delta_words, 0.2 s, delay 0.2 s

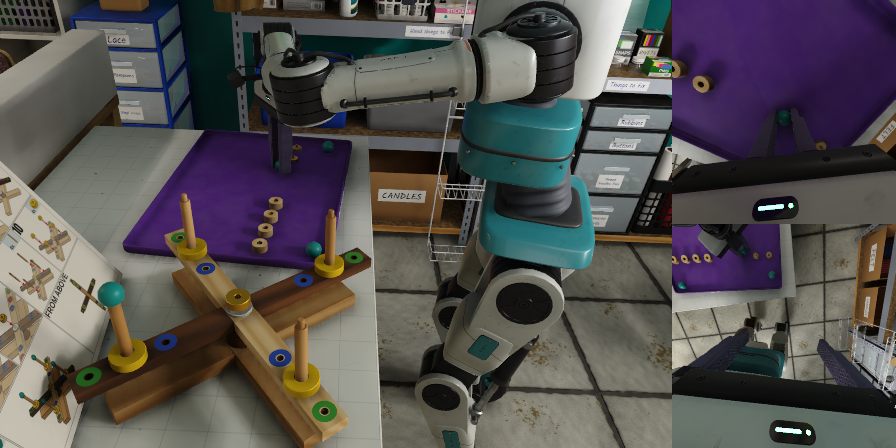R 163 221 1121, 0 100 0, 30 0 96, 128. L -99 550 1003, 0 100 0, -55 0 84, 26. Base. Camera 568, 2 57 82, 100 -3 0

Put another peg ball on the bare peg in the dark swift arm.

R right 0 L right 4 up 27 near 16 ccw 1 close 26 B500500500
